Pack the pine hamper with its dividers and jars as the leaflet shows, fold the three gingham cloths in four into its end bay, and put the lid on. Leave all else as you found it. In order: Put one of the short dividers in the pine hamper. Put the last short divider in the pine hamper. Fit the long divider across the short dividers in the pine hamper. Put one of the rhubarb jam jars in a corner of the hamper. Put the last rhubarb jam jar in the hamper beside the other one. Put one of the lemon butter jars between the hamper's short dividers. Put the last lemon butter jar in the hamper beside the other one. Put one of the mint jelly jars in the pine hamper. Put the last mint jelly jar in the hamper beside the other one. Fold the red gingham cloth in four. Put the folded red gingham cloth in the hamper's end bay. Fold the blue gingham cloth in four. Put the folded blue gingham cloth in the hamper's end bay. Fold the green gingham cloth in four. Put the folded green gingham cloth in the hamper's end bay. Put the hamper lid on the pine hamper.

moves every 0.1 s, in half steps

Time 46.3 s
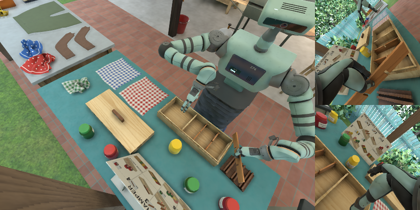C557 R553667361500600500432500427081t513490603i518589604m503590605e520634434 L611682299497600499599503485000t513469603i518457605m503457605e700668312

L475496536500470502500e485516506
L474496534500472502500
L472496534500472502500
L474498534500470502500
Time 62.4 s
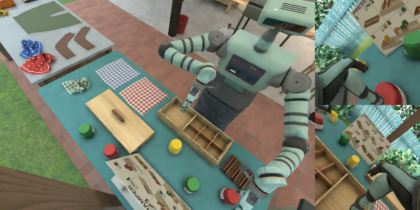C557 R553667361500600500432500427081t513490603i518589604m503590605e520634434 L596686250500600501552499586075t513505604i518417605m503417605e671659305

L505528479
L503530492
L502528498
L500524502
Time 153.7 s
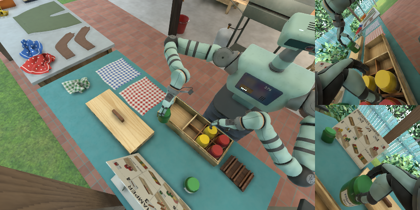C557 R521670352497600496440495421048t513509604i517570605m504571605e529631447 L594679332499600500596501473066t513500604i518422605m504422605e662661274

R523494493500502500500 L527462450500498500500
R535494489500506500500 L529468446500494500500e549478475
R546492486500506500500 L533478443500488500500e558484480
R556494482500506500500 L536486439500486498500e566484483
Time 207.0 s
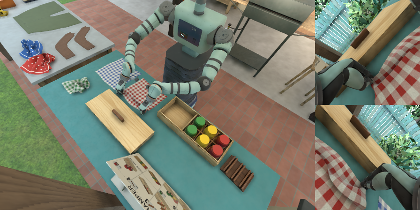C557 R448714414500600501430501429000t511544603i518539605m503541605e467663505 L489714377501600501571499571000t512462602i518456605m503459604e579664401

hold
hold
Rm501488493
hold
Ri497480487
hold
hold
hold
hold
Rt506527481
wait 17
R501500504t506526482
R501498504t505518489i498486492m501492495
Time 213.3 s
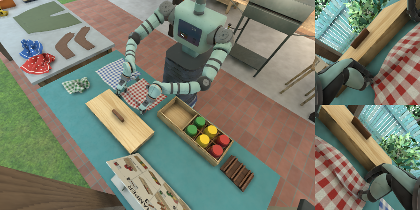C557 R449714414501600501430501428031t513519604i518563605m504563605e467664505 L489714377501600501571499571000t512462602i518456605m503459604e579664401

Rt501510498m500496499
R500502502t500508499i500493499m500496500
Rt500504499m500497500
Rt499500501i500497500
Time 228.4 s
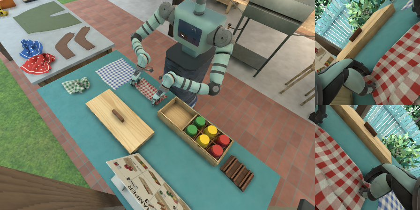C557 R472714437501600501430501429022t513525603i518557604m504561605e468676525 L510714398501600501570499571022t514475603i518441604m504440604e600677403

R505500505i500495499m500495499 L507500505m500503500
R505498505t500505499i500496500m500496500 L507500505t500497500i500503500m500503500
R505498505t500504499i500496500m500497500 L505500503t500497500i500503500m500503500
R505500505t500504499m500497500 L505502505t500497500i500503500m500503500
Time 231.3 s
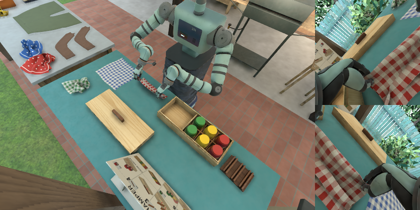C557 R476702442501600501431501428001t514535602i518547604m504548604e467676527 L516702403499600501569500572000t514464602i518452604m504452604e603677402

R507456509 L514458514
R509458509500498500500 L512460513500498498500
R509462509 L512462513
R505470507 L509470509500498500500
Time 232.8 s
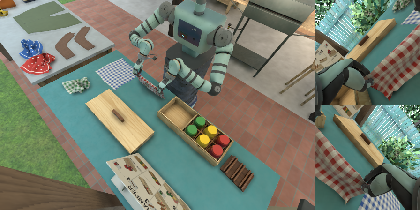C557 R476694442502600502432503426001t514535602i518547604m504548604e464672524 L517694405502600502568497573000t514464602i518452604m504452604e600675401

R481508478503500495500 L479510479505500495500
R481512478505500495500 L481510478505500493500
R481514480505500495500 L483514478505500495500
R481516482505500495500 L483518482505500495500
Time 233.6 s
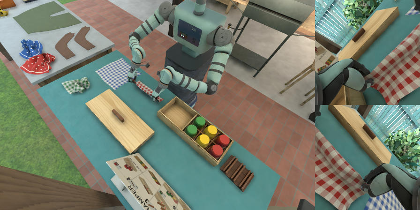C557 R468703434511599512433516427001t514535602i518547604m504548604e466671518 L509703396511599512567484572000t514464602i518452604m504452604e593673401

R488522489505500495500 L488522489505500495500
R491524491505500495500 L491522491505500495500
R493524491505500495500 L493522491505500495500
R493522493503500495500 L493522493503500495500
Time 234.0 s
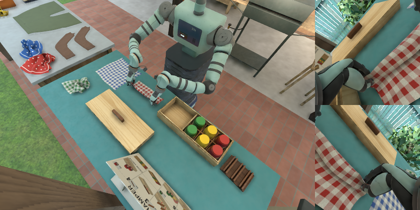C557 R466709431515598516434522428001t514534602i518547604m504548604e467671515 L507708393515597516566478572000t514464602i518452604m504452604e590673402

R493514495504500497500 L495516495502500498500
R496508499502500498500 L497508496502500498500
R500502500 L500502500
hold
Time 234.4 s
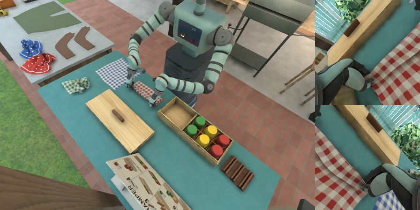C557 R465711430517597518434525429001t514534602i518547604m504548604e468671514 L506711392517597518566475571000t514465602i518452604m504452604e588673403

hold
hold
Rt500504499i500497499m500499500 L502496500t500497499i500503499m499500500
R500496500t500494501i500505500m500507501 L500496498t499507501i500495501m500493501
R500496498t499483502i500515501m500514501 L498496498t499518502i500486501m500485501
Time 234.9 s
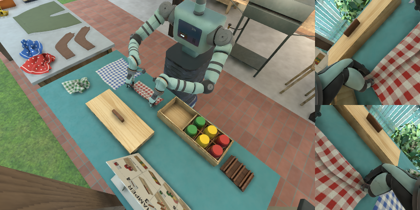C557 R465711430517597518434524429002t514534603i518548604m504550604e468671513 L506711392517597518566475571002t514466602i518451604m503451604e588673403

R497494496t499479502i500518501m500516501 L498494498t499521502i500483501m500484501
L498494498
R498496498 L498494498
R498496498 L497494496m500498500
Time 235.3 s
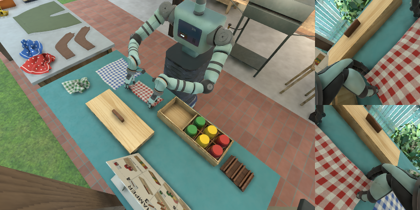C557 R464711429517597518434524429038t512514605i518565605m503565605e468671513 L505711391517597518566475571038t513485604i518435605m503435605e587672403

R499494496
R499494496 L500496498
R498494498t500498500i500501500m500502500 L497494496
R498488498500500502500i500502500 L497488496
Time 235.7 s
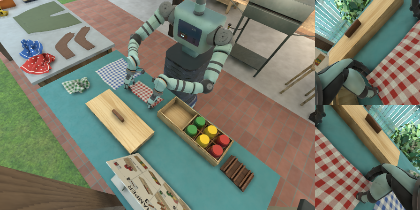C557 R463710428517597518435525429041t512513605i518566605m503566605e468670512 L504710390517597518566475571040t513486604i518434605m503435605e587672402

R498478498499500504500 L498482498498500502500t500503500i500498500m500498500
R500470500495500505500 L500474500495500505500
R500466502493500505500 L500464500493500507500t500502500
R500464502495500505500 L500460500493500507500
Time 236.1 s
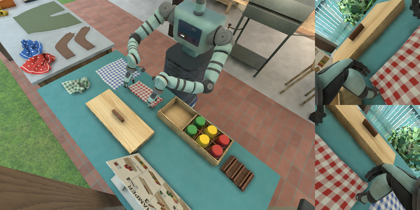C557 R463705428514598515434520428043t512512605i518567605m503567605e466669512 L504706390514598515566480572044t513489604i518433605m503433605e587671401

R500464500495500507500 L500462500495500507500
R500470500495500505500 L502470500495500505500
R502478500496500503500 L502478500496500503500
L500486502
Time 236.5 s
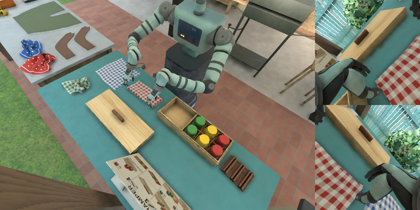C557 R463699427510599511433515427043t512512605i518567605m503567605e465667512 L503699389510599511567485573044t513489604i518433605m503433605e588669400

hold
hold
R500496502
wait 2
R506496503500496500500t500495500i500505500m500505500 L500496502498506500500t500505500i500495500m500495500
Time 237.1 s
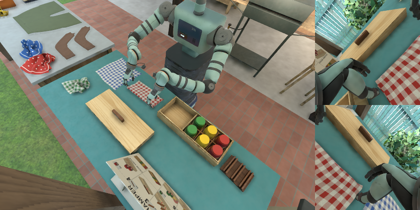C557 R462699427510599511433515427043t512512605i518567605m503567605e465667512 L503699389510599511567485573044t513489604i518433605m503433605e588669400

R511496505498490502500t500491500i500509500m500509500 L499496504498512502500t500509500i500491500m500491500
R515496508498480502500 L497496506500520502500
R522494511498472500500 L495494509498528502500
R524494513496468501500 L493492509499534504500
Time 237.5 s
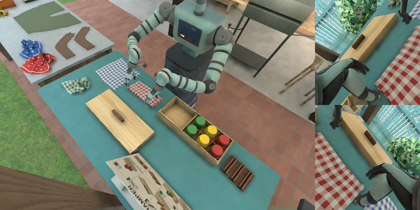C557 R465699429508599511444514418060t512503605i518576605m503576606e464668515 L502699390510599508577487562060t512497604i518424605m503424605e589669399

R524494513496466501500 L493494511499536504500
R526494513498466500500 L493494511499536504500
R526492513498466500500 L493494511499536504500
R526492513496466501500 L493494509500536502500
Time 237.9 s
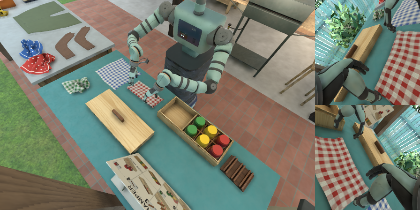C557 R471698431504599510467511406061t512503605i518576605m503576605e463668520 L500698392509599504592490538061t513497604i518424605m503424605e590668399

R524494513496466501500 L493494509500536502500
R524494513498466500500 L493494511499534504500
R526494511498466500500t500497500i500503500m500503500 L493494511499534504500
R527496506496466501500t500493500i500507500m500507500 L492496513501536504500
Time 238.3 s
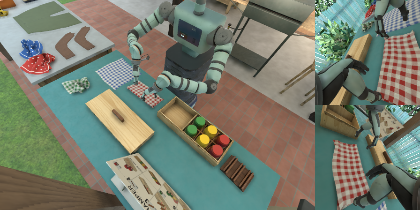C557 R476697433500600509492509401062t512502605i518577605m503577606e462669523 L498698394508600501599492512061t513497604i518424605m503424605e590667398

R529500502496466499500 L488498516501536504500t500502500i500498500m500498500
R527504494498466498500 L484502518501536504500t500507500i500493500m500493500
R529506488498466498500 L481504523501536504500
R530506486496466499500 L481506525500536502500
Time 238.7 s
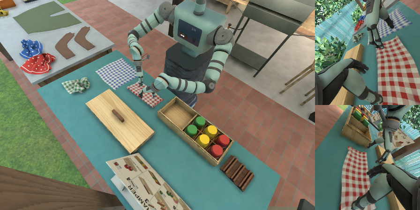C557 R482698432499600506519506402075t512496605i518583605m503583605e463669522 L494698398506600500599494485072t512503604i518418605m503418605e586667399

R533506487496466499500 L481506525500534502500
R531506488498466498500 L481506525503534504500
R530508486498466498500 L481506523503536504500
R530506486496466499500 L481506523501536504500
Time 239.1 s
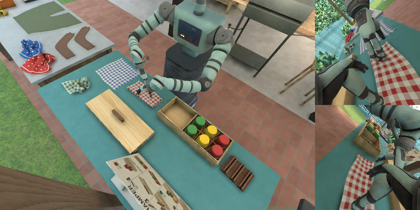C557 R488701429499600504544504410075t512496605i518583605m503583605e465670518 L490701403504600499591496458075t512505604i518417605m503417605e580666402

R530506486496468499500 L481506525501536504500
R529510488496470499500 L483506525501534504500
R525512489498474500500 L483510521500530502500
R519516489498480500500 L486516518500524502500
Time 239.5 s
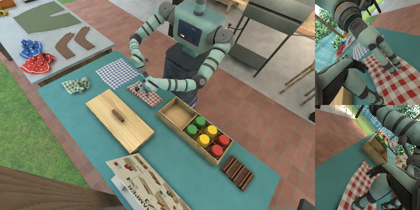C557 R494703426499600501563501422075t512496605i518583605m503583605e468671513 L485703407501600499577499436075t512505604i518417605m503417605e572665406

R517520490500486500500 L490520515500518502500
R511522494500492500500 L494522513500512500500
R508520497500494500500 L495522509500506500500
R506518499 L499518506
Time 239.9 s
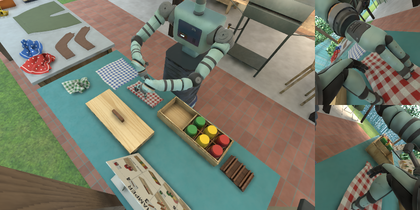C557 R496709424500600501569501428075t512496605i518583605m503583605e471673510 L483709410501600500570499429075t512505604i518417605m503417605e568665409

R504516499 L501516504498502500500
R502514500 L502514502
R502512500 L502512502500500500500
R502508502 L502510502
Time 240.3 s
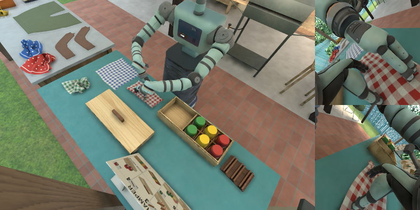C557 R497713423499600501570501428075t512496605i518583605m503583605e472675510 L483712410501600500570499428075t512505604i518417605m503417605e567666411

R500504502 L502506500
hold
hold
R502498502
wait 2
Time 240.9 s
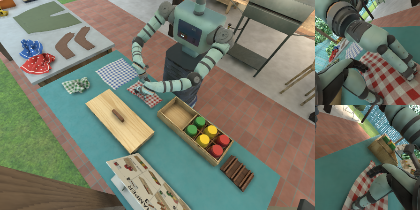C557 R497714423499600501569501428075t512496605i518583605m503583605e472675510 L483714410501600500570499428075t512505604i518417605m503417605e567666411

Lm501501500
L502498502
R500498502
R500502502 L504500501
R502504502
R502504502 L502502502
hold
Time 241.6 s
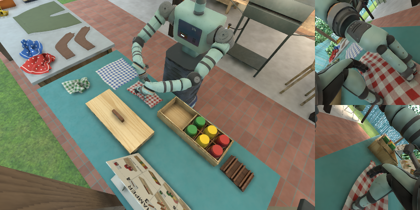C557 R497714424500600500569500428075t512496605i518583605m503583605e473675510 L483714410500600500570500429075t512505604i518417605m504417605e567666411

R500504500t501502500i500497500m500497500 Lt500497500i500503500m500503500
Rt501503500i500498500m500498500 Lt500494501i500504501
Rt501509501i500495501m500496500 Lt500489501i500507501m500504500
Rt500514501i500491501m500494500 L502502500t500487501i500508501m500506501
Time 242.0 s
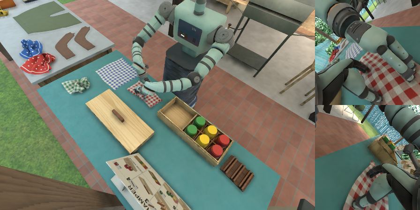C557 R497714423500600500570500428069t513500605i518581606m503582604e473675510 L483714410500600500570500429066t512498605i518421606m504419604e567666411

Rt500513501m500494501
Rt500511501i500492501m500495501 Lt501490500i500507500m500505500
Rt501509500i500493500m500496500 Lt501491500i500506500m500505500
R502504502i500493500m500496500 Lt501492499i500506499m500505500
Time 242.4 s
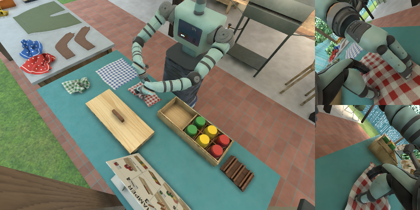C557 R497714423500600500569501428054t513509606i518575606m503576605e473675510 L483714410501600500570499429053t513491605i518427606m504424605e566666411

Lt501492499i500507499m500505500
R500502502t501507499i500493500m500496500 Lt500491499i500508500m500506500
Rt500507499i500492500m500495500 L502502502i500506500m500507500
R500504500t500508498i500491499m500493500 Lt500496499m500506500
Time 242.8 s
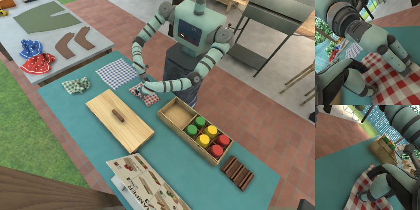C557 R497714423500600501569501428041t513516605i518569606m503570605e473675510 L483714410501600500570499428037t513482604i518434606m504432605e566666411

Rt500508498i500491498m500493499 Li500503499m500505500
Rt500505499i500492499m500494500 Lt500502500i500501500m500502500
Rt500501500m500495500 Lt500505500i500499500m499500500
Lt500506501i500497501m500499501
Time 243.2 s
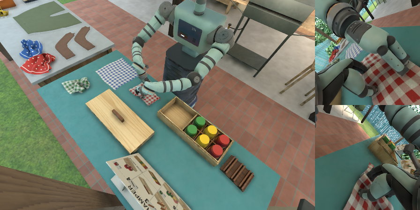C557 R497714423500600500569500428029t513522603i518562605m503563605e473675510 L483714410500600500570500428036t513483604i518436605m504434605e567666411

Rt500498500 Lt500506501
Rm500498500 Lt500505500i500496500m500499500
L502504500t500504500m500499500
Rt500498501i500500501
R500504502m500500501 L502502502t500499500i500501500m500502500
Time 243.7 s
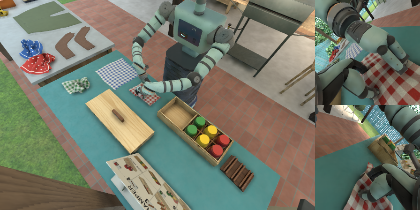C557 R497714423500600500569501428029t513519604i517561605m503561605e473675510 L483714410500600500570499428043t513489604i518433605m504433605e567666411

Rt500498501i500501501m500501501 Lt500495500i500503500m500501500
Rt500496500i500503500m500503500 Lt500490499i500506499m500502500
R500504502t500495500i500504500m500504500 Lt501486498i500508499m500503500
Lt501488498i500508499m500504500
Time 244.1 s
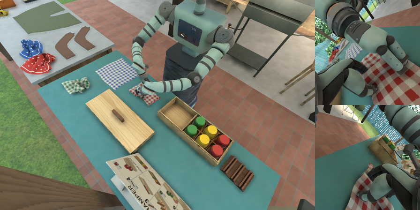C557 R497714423500600500569500428034t513516604i517562605m503563605e473675510 L483714410501600500570499428029t513479603i518440604m504435604e567666411

R502502502t500496500i500504500 Lt500493499m500504500
Rt500499500i500501500 L502502500t500497500m500504500
Rt500506500i500498500m500499500
Rt501511499i500494500m500497500 L504502499t500501501i500501501
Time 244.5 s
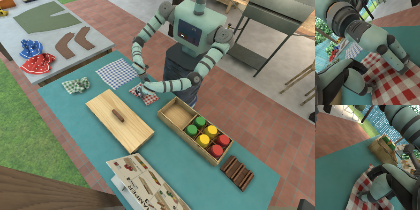C557 R497714424500600501569501428033t513517604i517562605m503563605e473675510 L483714410500600500570499428021t513475603i518443604m504439604e567666411

R502504502t501513498i500492499m500496500 Lt500502501i500500501m500501501
R500504502t501511498m500496500 Lt500501501i500501501m500502501
Rt500508498i500493499m500496499 Lt500499500i500502500m500503500
Rt500505499m500497500 Lt500497500i500503500m500503500
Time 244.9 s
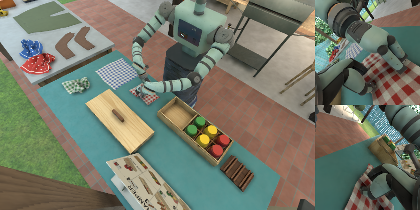C557 R497714424500600500569501428014t514529602i517554604m504558604e473675510 L483714410500600500570500428020t513475604i518445605m504441605e567666411

Rt500504500i500496500m500497500 Lt500493498i500505498m500504499
Rt500503500i500497500m500497500 Lt500492498i500506499m500504500
Rt500503499i500496499m500497500 Lt500492498i500505499m500504500
R500504502t500503499i500496499m500497500 Lm500503500
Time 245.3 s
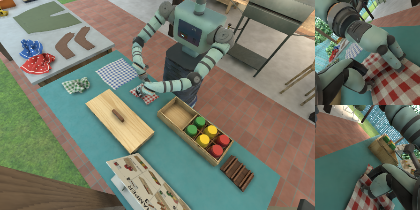C557 R497714423500600501569501428006t514533602i517550603m504554604e473675510 L483714410501600500570499428008t513468602i518450604m504445604e567666411

Rt500503499 Lt500496499i500503499m500503500
Lt500496499m500503500
Rt500502500i500498500m500499501 Li500503499
Lt500496499m500503500
Rt500502500 L502502502
Rt500503499i500497500m500499500 Lt500496499
Rt500504499m500498500 Li499503500
Ri500496499 Lm500503500
Lt500496499
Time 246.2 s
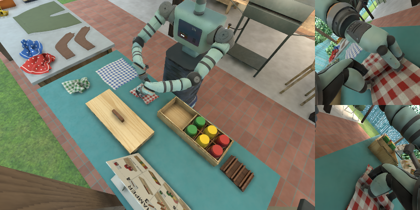C557 R497714424500600501569501428002t514534602i517548604m504550604e473675510 L483714410500600500570499428004t514467602i517453604m504448604e567666411

Rt500505499 L502504500t500495499i500503499
Rm500499500 Lm500503500
Ri500496499m500498500 L502502500i500504499
Ri500495499 Lt500494498m500504499
Rt500505498
hold
Rt500506498m500498499
R500504502
R500500502 L504500499
R500496502 L504494499
